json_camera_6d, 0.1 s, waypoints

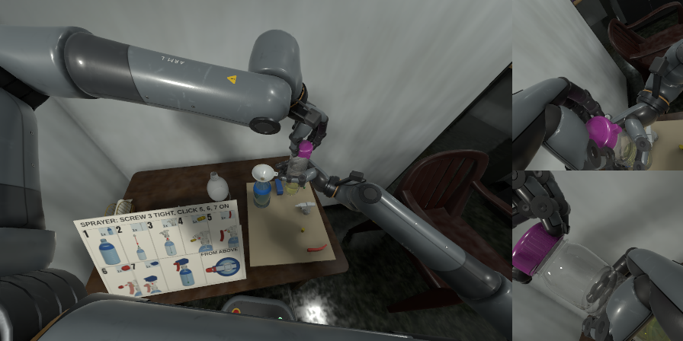R 75 -2 510, -100 6 -4, -8 -73 68, 11, tips 16 19 121, 24 55 126, 6 38 120, -12 44 120. L 120 -59 430, -1 66 75, -82 43 -39, 38, tips 17 -19 123, 26 -73 125, 6 -74 124, -13 -42 57. Base. Head 6 49. Camera 681, 0 -66 -75
{"right": {"position": [0.075, -0.002, 0.510], "rotation": [-0.011, -0.684, -0.730, -0.076, -0.727, 0.682], "gripper": 0.011, "thumb": [0.016, 0.019, 0.121], "index": [0.024, 0.055, 0.126], "middle": [0.006, 0.038, 0.120], "ring": [-0.012, 0.044, 0.120]}, "left": {"position": [0.120, -0.059, 0.430], "rotation": [0.579, 0.614, -0.536, -0.815, 0.431, -0.387], "gripper": 0.038, "thumb": [0.017, -0.019, 0.123], "index": [0.026, -0.073, 0.125], "middle": [0.006, -0.074, 0.124], "ring": [-0.013, -0.042, 0.057]}, "base": [0.000, 0.000, 0.000], "head": [0.100, 0.849]}

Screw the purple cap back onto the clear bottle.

{"right": {"position": [0.077, -0.001, 0.510], "rotation": [-0.011, -0.675, -0.737, -0.083, -0.734, 0.674], "gripper": 0.000, "thumb": [0.019, 0.046, 0.117], "index": [0.022, 0.030, 0.115], "middle": [0.006, 0.038, 0.120], "ring": [-0.012, 0.043, 0.119]}, "left": {"position": [0.120, -0.060, 0.431], "rotation": [0.045, 0.753, -0.656, -0.999, 0.036, -0.027], "gripper": 0.024, "thumb": [0.019, -0.049, 0.114], "index": [0.025, -0.057, 0.121], "middle": [0.006, -0.058, 0.119], "ring": [-0.013, -0.041, 0.057]}, "base": [0.000, 0.000, 0.000], "head": [0.116, 0.837]}
